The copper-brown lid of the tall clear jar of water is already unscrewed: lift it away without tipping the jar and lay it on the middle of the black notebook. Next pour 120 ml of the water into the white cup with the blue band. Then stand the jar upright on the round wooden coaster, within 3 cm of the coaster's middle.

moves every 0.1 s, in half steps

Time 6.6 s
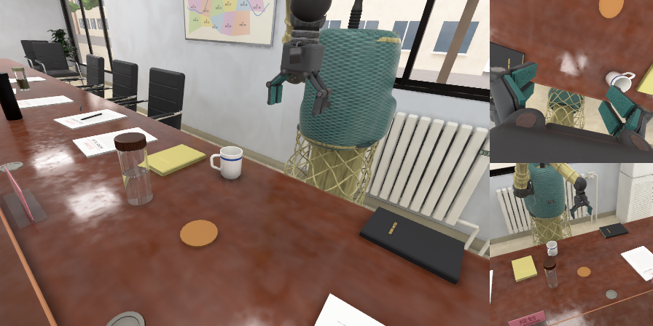C526 R531536409500600500424500565112e536416512

hold
R487500500
R462498501
R433498501
R411498501
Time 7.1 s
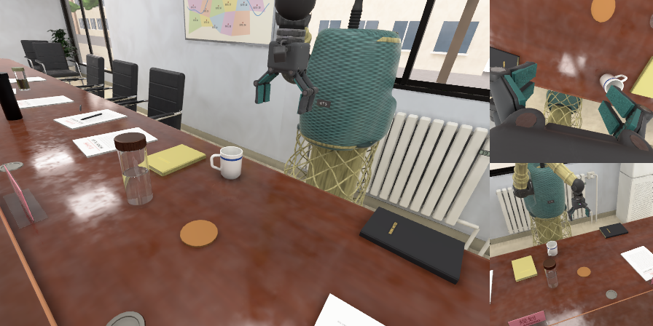C526 R523536409500600500424500565112e532417512

R400500500
R395500500
R394498499499498502500
R393498501
R393500501e439526506
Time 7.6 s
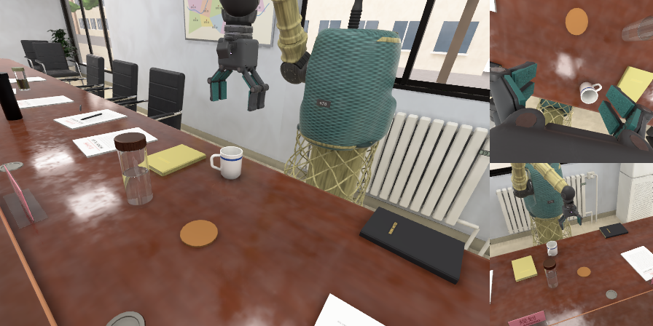C526 R491536409500600500424500565112e516422514

R393500501
R394502499500500500500
R395504500
R395508500
R395510500
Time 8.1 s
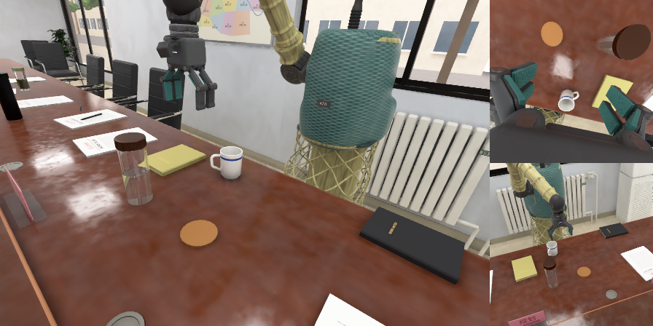C526 R461537409501600500424501565112e500431514

R395514500499498502500
R397518501
R398522499
R400526500e449552491
R415526501e455546491
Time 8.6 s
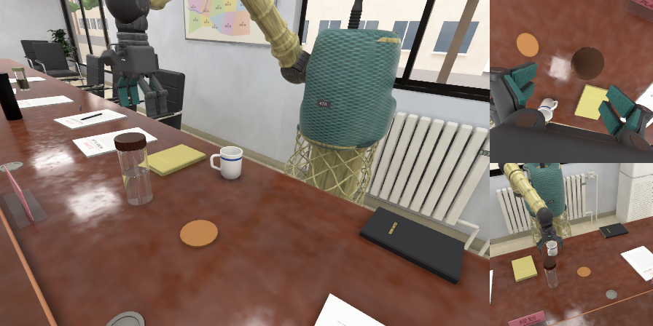C526 R435542409501600500423501564112e486445511

R433520501e469538491
R462512499e483524494
R487504498
hold
hold
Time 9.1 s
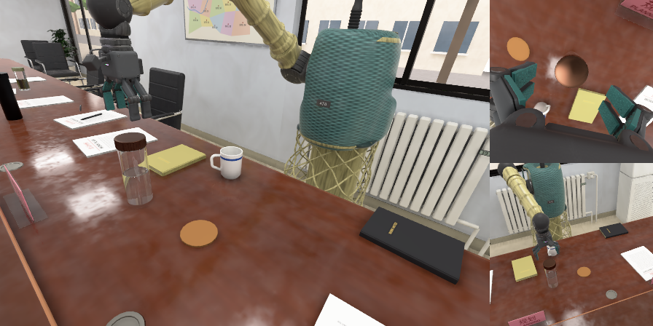C526 R426545409500600500423500564112e481450510

hold
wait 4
R501502498500500500495
R500518496
R499538493500500500488
R497558492
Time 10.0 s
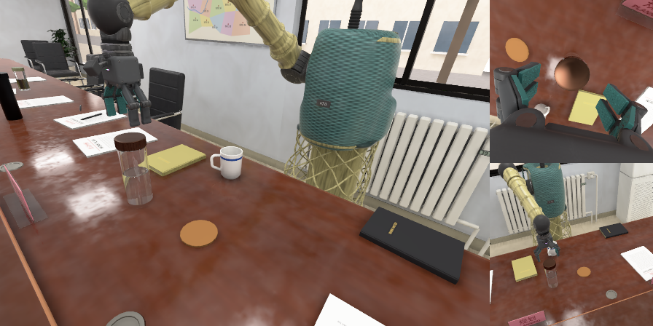C526 R425549409500600500423500564099e480452508

R496566494500500500495
R499556497
R501540498
R503518499
R502506501
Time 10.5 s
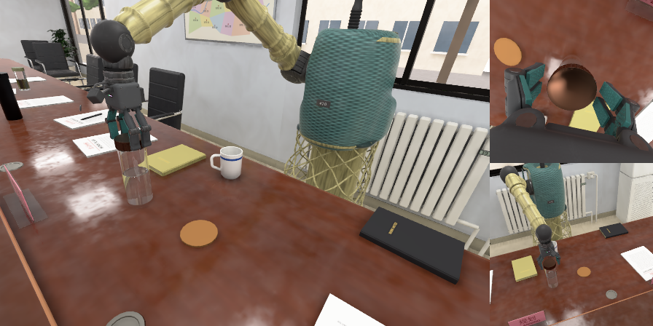C526 R425562408500600500423500564094e478458505

hold
R500498500500500500493
hold
hold
R502500501
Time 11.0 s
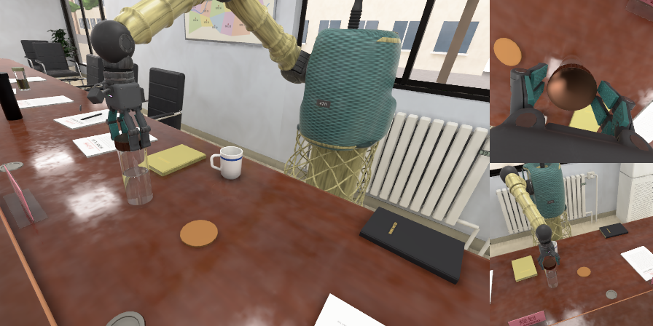C526 R425562408500600500423500564087e478458505

R502500501500500500474
hold
hold
hold
hold
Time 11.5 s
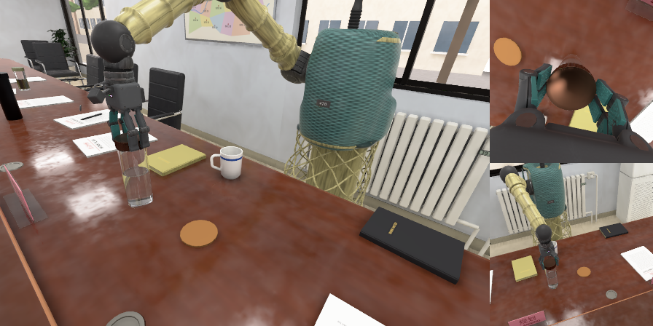C526 R425562408500600500423500564075e478458505

R501498498
R500494500
hold
R502492501
hold
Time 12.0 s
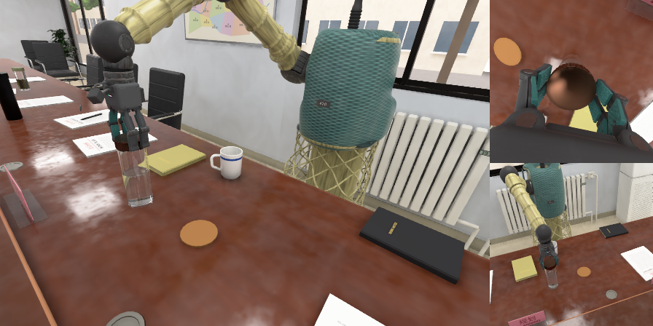C526 R425562408500600500423500564075e479457505

hold
hold
hold
R500500500
hold
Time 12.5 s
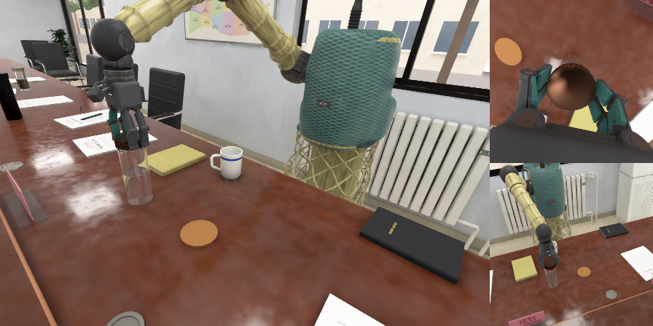C526 R425561408500600500423500564075e479457505

Re487506509
Re469514523
Re459522529
Re457528533
Re458530531
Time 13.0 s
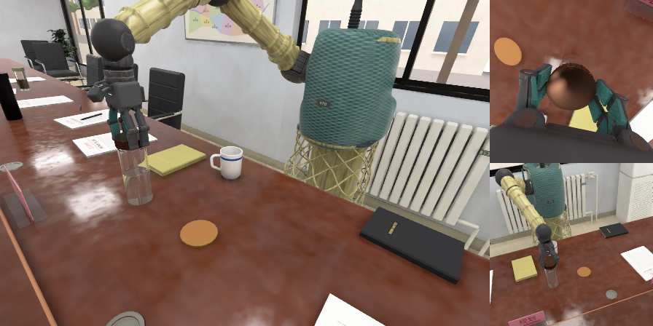C526 R425561408500600500423500564075e471462511

Re459532529
Re459536529
Re460538527
Re464540524
Re464542523
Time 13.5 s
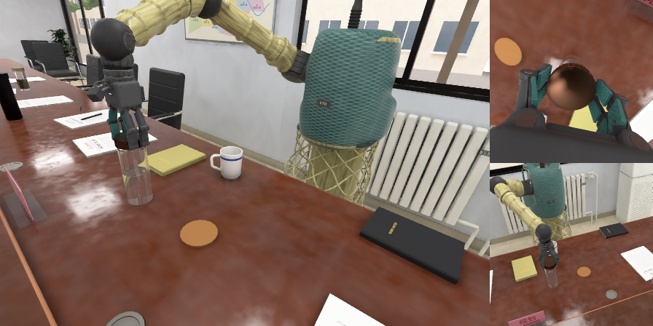C526 R425561408500600500423500564075e460471518

Re467542522
R500484500e481522515
R500464500e497498510
R517444497500498500500e508478506
R537434493500494500500e513468504
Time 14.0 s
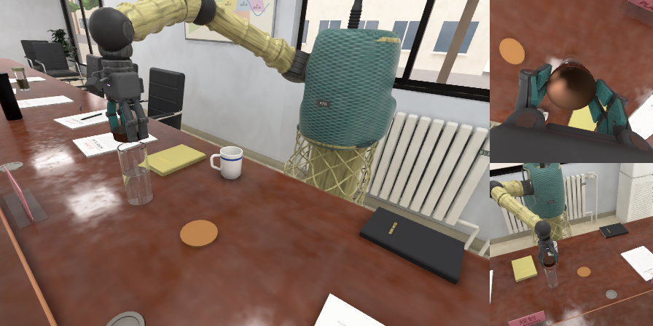C526 R426554408500600500423501563075e457474522

R565454490502488501500e517468502
R590492484502482501500
R603514481500480500500
R603520481501480498500e512488488
R604520484501480498500e512494486
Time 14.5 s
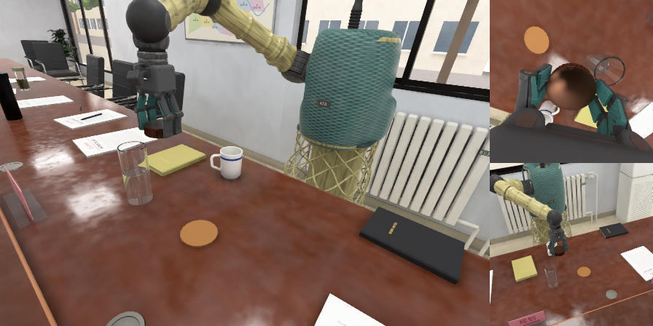C526 R449551403499600500414499550075e461468520

R604522482498480499500e514494480
R604522482498480499500e518492477
R604520482501478498500e520494472
R604520482501478498500e522496469
R604522479500480500500e523498467
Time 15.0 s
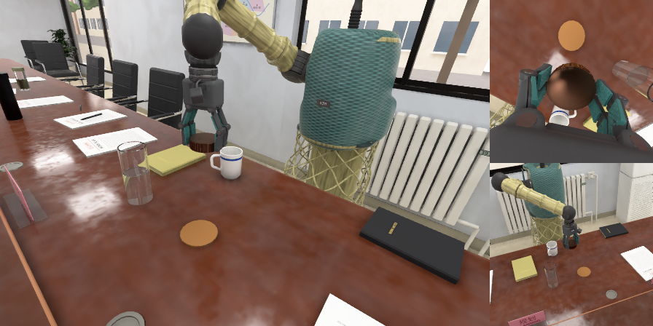C526 R478557399500600500405500532075e466466513

R604520482500480500500e525500463
R604520482501480498500e527500462
R604522482499480497500e528502460
R604522482498480499500e531502459
R603520481500480500500e535504457
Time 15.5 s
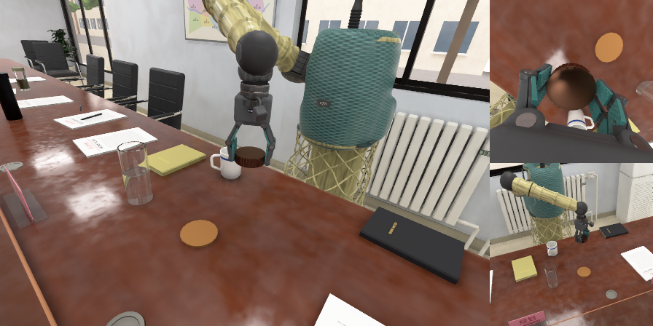C526 R507563393500600500401500513075e475465502

R606522483500480500500e536506453
R604522484500480500500e538508454
R604520484500480500500e541508453
R603520481501480498500e543510452
R603520481499480497500e546512451
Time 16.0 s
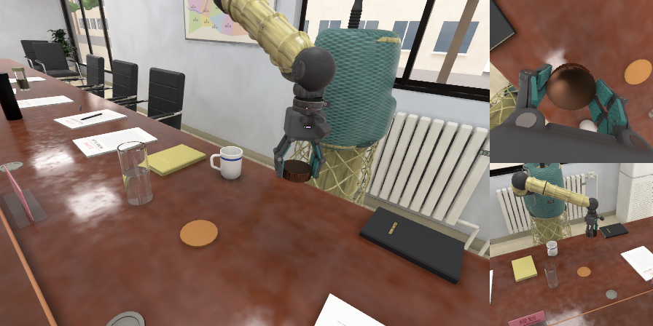C526 R536569388500600501400500494075e486467489

R604522482498480499500e548514452
R604522484498480499500e551514451
R604520482500480500500e555516451
R604520482500480500500e557520452
R604522484500480500500e559522453
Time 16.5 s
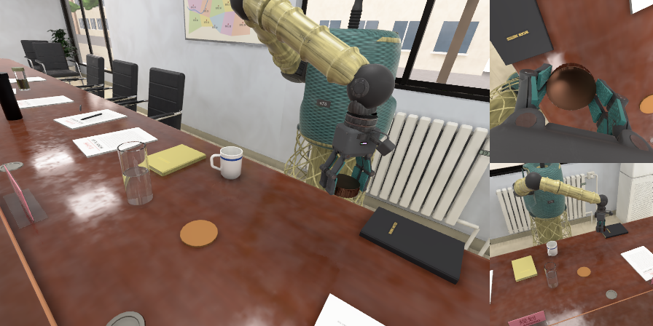C526 R564575383500600501403500475075e501472475

R604522484498480499500e560522454
R603522481498480499500e564522456
R604522482498480499500e566526457
R604522482500478500500e569528458
R601522485500480500500e569528463
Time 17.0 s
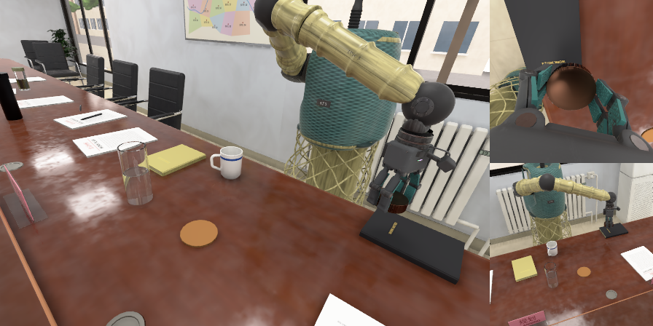C526 R590581379500600500409500458075e520479462

R595530484498482499500e566532465
R585540486498484499500e561540467
R563554491498488499500e533562469
R538566494498492499500e504586473
R515560496e486582482
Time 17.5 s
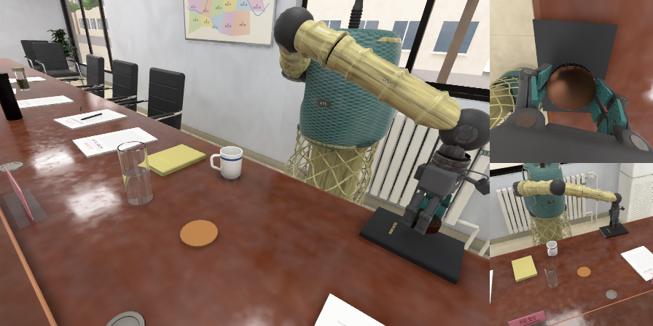C526 R613594375499600500417500444075e532494453

R504546500e487558489
R500524500
hold
hold
hold
hold
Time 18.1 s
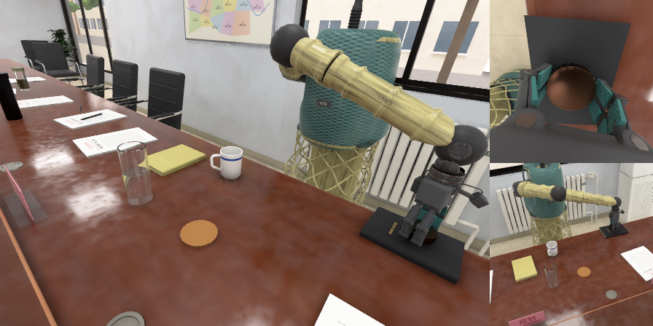C526 R613601375500600500417500444075e531502452

hold
R499498502
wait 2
R500500500
hold
R500502500
R500506500
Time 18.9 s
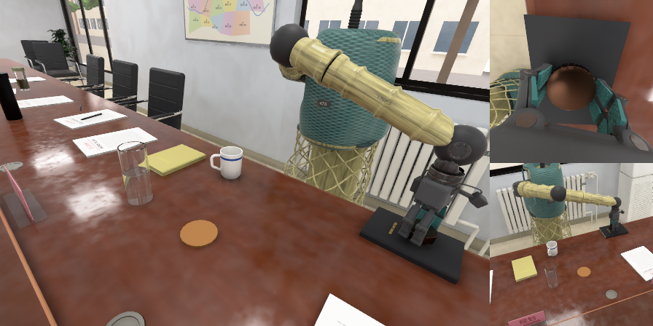C526 R613601375500600500417500444075e530502452

R500510500
R500510500
R499510502
R499510502
R500500500
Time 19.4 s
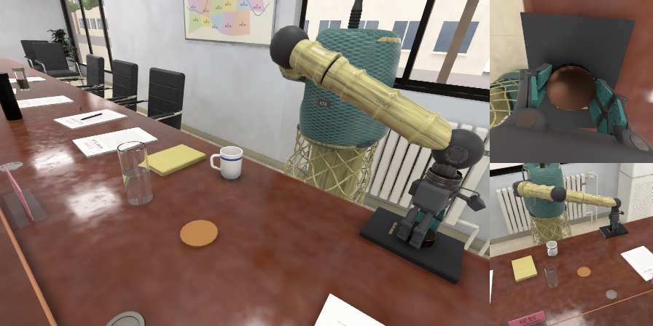C526 R613603375500600500417500444075e530503452

hold
hold
hold
hold
hold
R499500502500500500521
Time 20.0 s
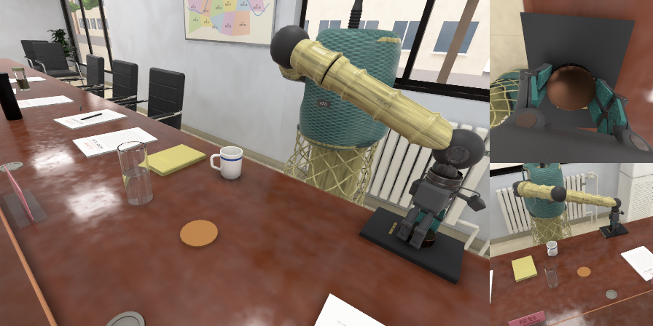C526 R613603375500600500417500444076e531503452

hold
hold
hold
R500498500500500500505
R500484500
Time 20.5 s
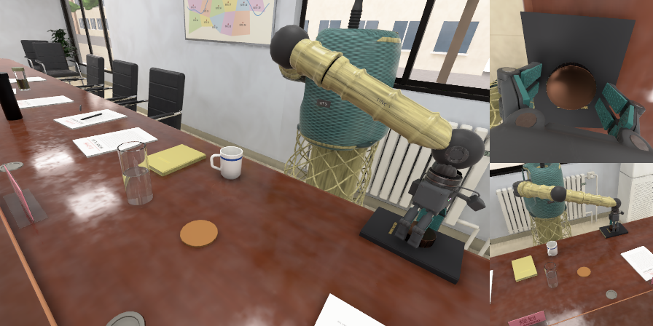C526 R613603375500600500417500444102e531503452

R500464500500500500508
R491440505e486468511
R479424512500498500503e471456519
R449432522e446454529
R422454536e421460539
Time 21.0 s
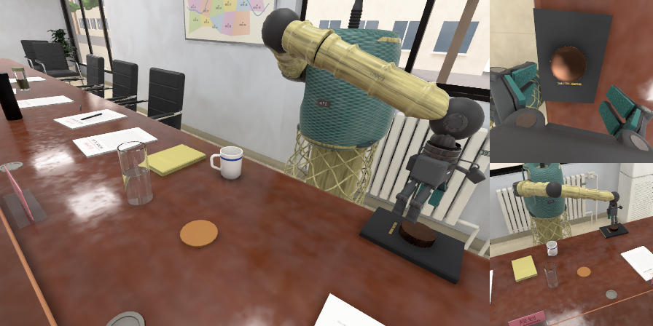C526 R605586379500600499417499444112e524493456

R404478542501500498500e409470545
R398490546e405478549
R398496546500500500500e407482553
R399496546e414484554
R399496546500498500500e414486558
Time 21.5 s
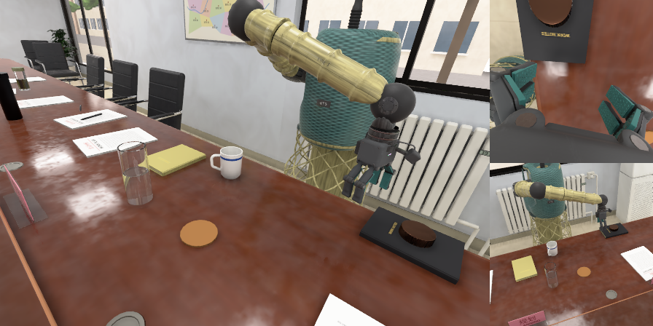C526 R581584390501600498417499444112e499486470

R400496545e416488562
R400496545499500497500e418490567
R399494546497500496500e417492575
R399490546495500496500e416494581
R400488545494502495500e418496585
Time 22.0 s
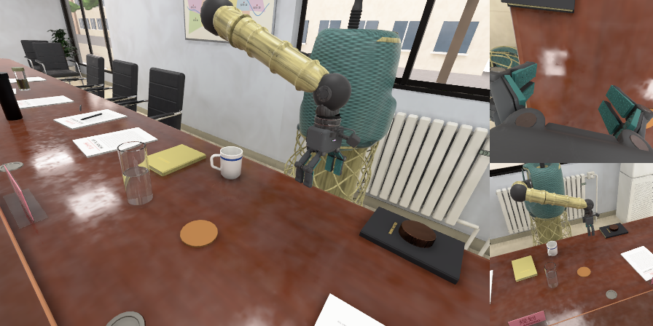C526 R550582404504600494418500443112e475483490

R401488543492502494500e419500592
R402488546490502493500e423506598
R400486545488502492500e423510607
R402484546487502491500e427514613
R405482545485502490500e430520620
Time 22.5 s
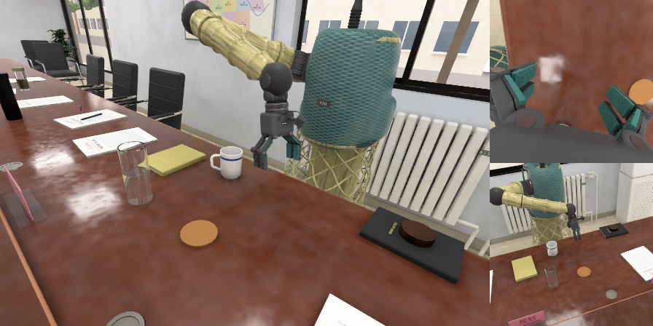C526 R523578416512598482417500445112e454485518

R403480544482502487500e435528628
R403478544480502486500e441534634
R402478546478504485500e448542639
R405476545477504484500e456548639
R404476542474504485500e465550643
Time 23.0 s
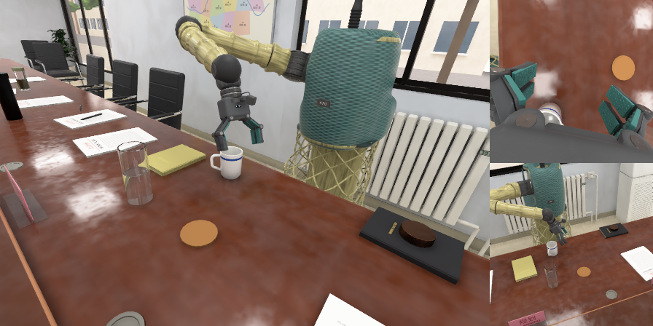C526 R496572429524589462415500447112e438495556

R404478542472504484500e476558635
R402480541473504482500e483562634
R400486540473504482500e492566621
R402492537470504483500e499568611
R397500532470506483500e504568600
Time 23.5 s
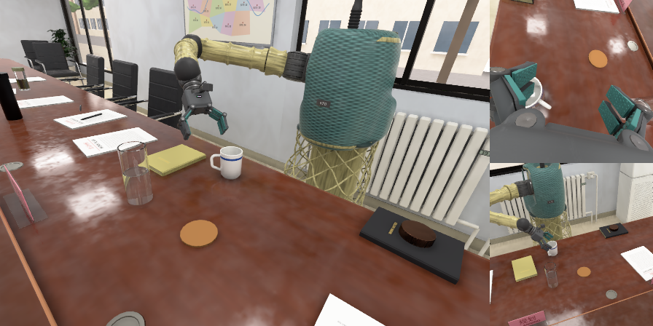C526 R471568439534573441414500450112e435512591

R397508528470506483500e508568584
R400526518470504483500
R404542509470504483500
R413552495471512486500e505554522
R423554485475522488500e504546511
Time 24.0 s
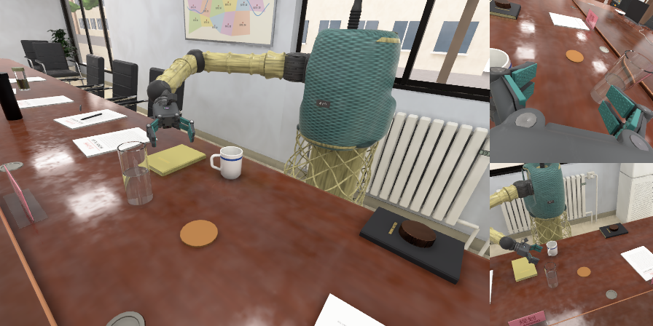C526 R442577443538547420410500457112e437529606

R442544474480530490500e502538501
R459536469487536496500
R477522469492536498500
R490514471494532499500
R495510473496528500500
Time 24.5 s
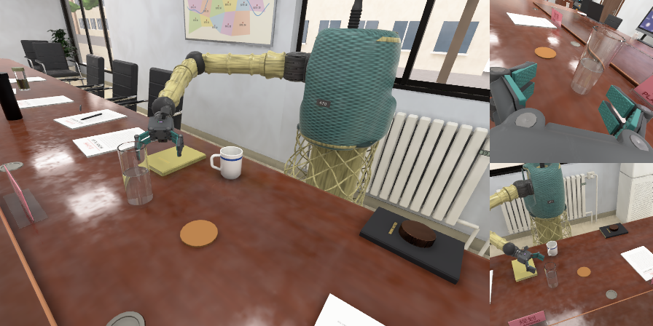C526 R433584437515537408401500484112e436532605

R498508477498524499500
R499504479498520499500
R498504481497520501500
R497506483500520500500e498420445
R495506478500526500500e501414429
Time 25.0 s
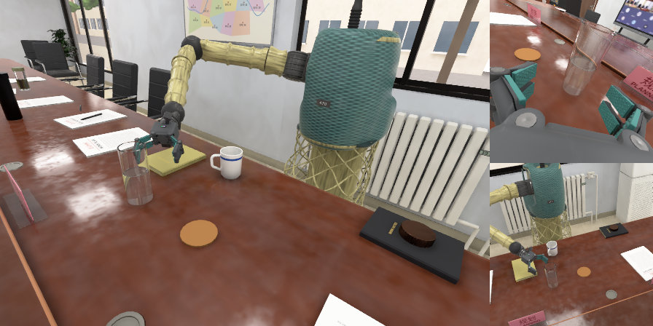C526 R432586432497535406400501504112e435514594

R493508474499532502500
R492506476499528502500
R495504482500522500500
R498504490502512501500
hold
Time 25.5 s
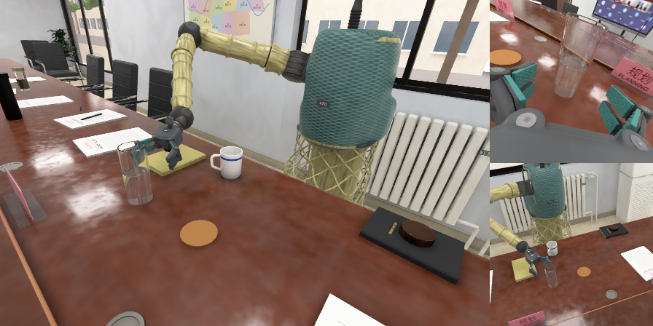C526 R429588427476534409403500525112e436499578

hold
R503500499
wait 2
R503500499
hold
R503500499
hold
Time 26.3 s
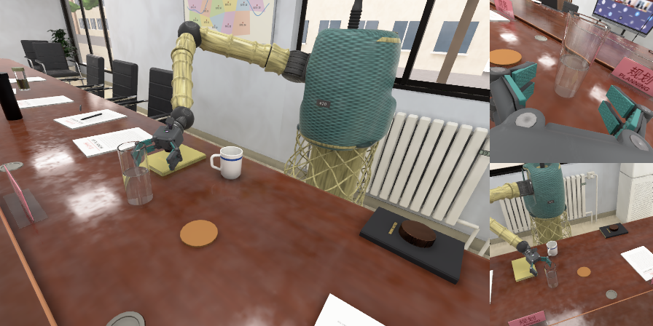C526 R430588426476534409403500525112e436499577

hold
R500502487
R496508471
R492512454
R488512443500500500494
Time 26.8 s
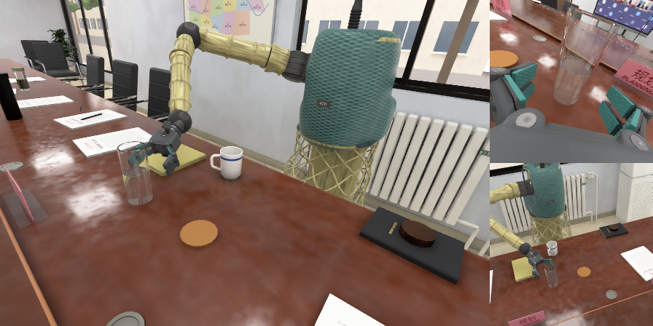C526 R428590419476534409403500525112e436500571

R487510440
R487506445500502500491
R491504455
R493500465
R495498482
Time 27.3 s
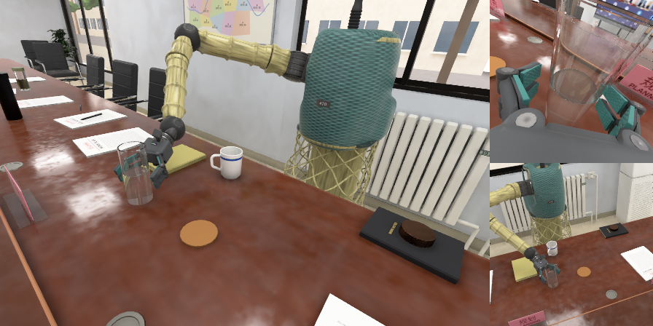C526 R425592406476534409403500526103e437502557

hold
R502498501
R502498501500500500483
hold
hold
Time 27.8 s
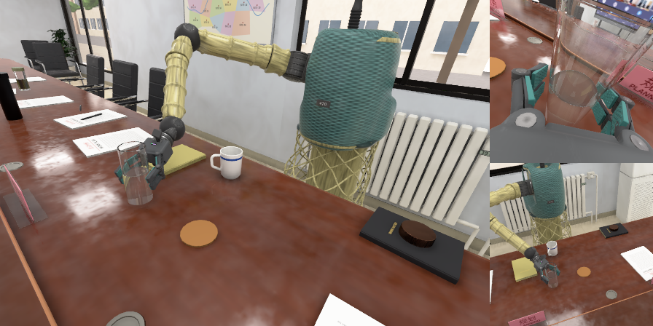C526 R425591406476534409403500526086e437502557

hold
R501500498500500500470
hold
hold
R502500501
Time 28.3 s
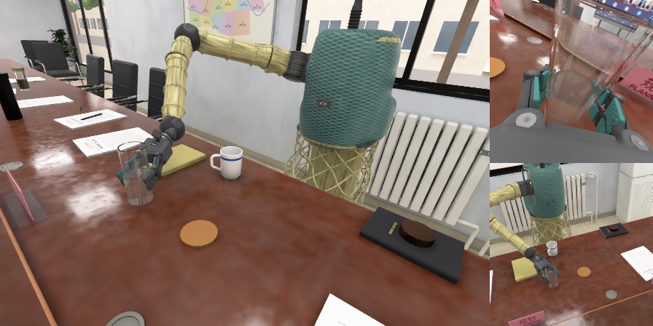C526 R425591406476534409403500526070e437502557

hold
hold
R502480501
R507458504
R525436508497506496500
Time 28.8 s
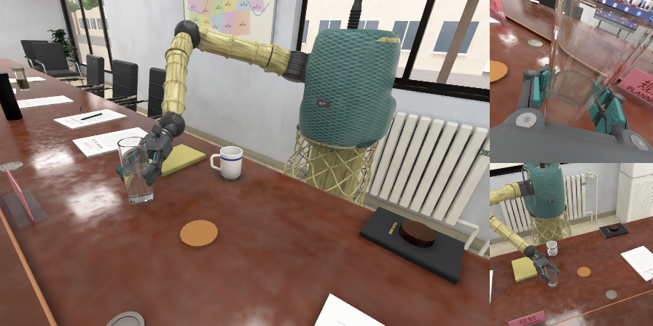C526 R426586407476534409404501526070e437499558

R548428517497512492500e518430504
R568438524496518489500e521428499
R581452531495522487500e521436493
R587460531494524486500e520452487
R589462532494524486500e519456489
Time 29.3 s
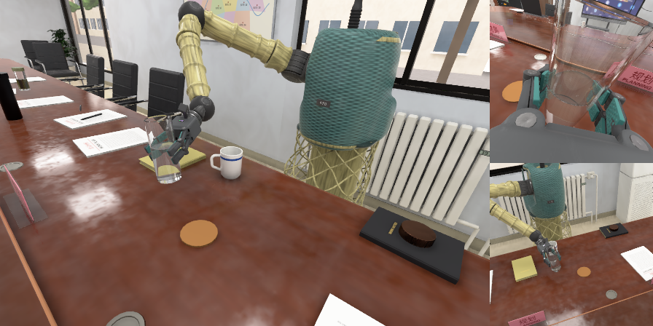C526 R446573415463534414411514544070e442482558

R587460531493524488500e516464486
R587460531493524488500e516472481
R589460532491524487500
R589460532491524487500
R589462532490524488500
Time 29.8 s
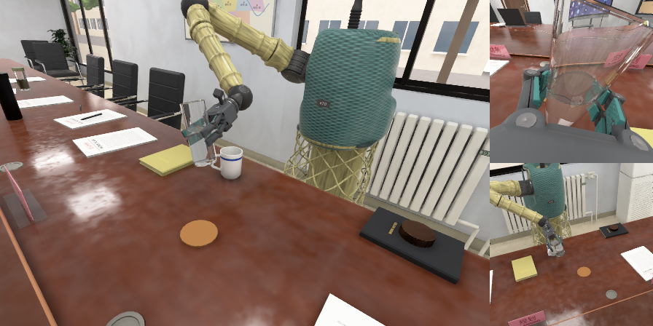C526 R469563424448533421426528561070e447473553

R589462532490524488500e517486457
R590466531486524487500
R589474528485524486500
R591494520479522483500
R586516511476520481500
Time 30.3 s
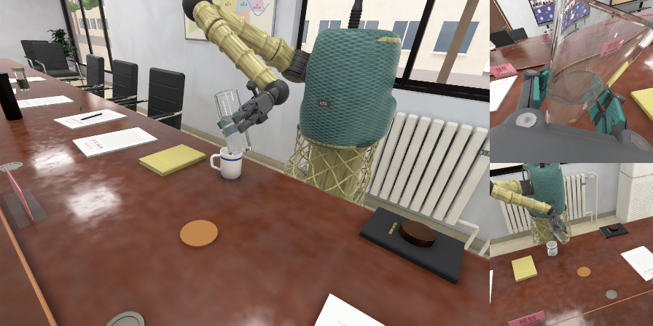C526 R494558432436531429445547569070e451472537

R569540500471516481500e502574410
R554560491469510481500
R539574484472506480500
R528574478473502482500
R520560483480500486500
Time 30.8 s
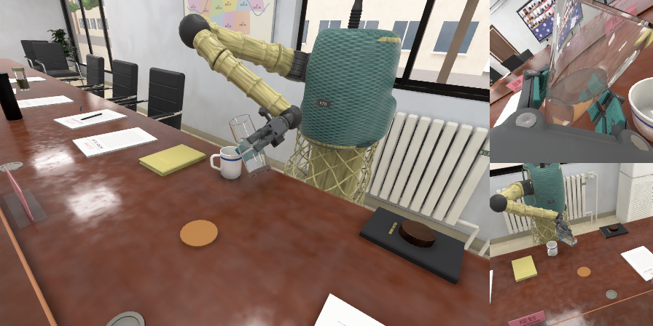C526 R505575428436524427461572558070e451496517

R512540490487500491500
R506518496
R504506497
hold
hold
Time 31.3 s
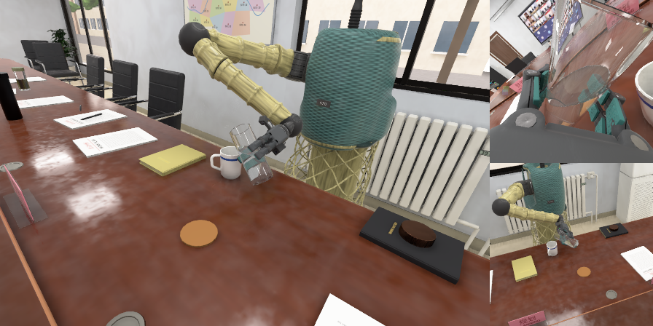C526 R506580427436522426463575555070e451502513

hold
R502496501498500499500
R501498503494500495500e489516513
R499504502484500488500e485530517
R498508504478498487500
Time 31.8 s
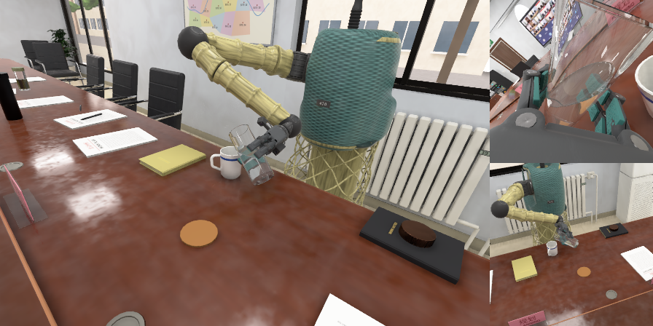C526 R506580427438520424468582548070e450505515

R497510505476498486500
R497508505477500484500
R499504502477500484500
R500498500478500487500
R502494501483500489500
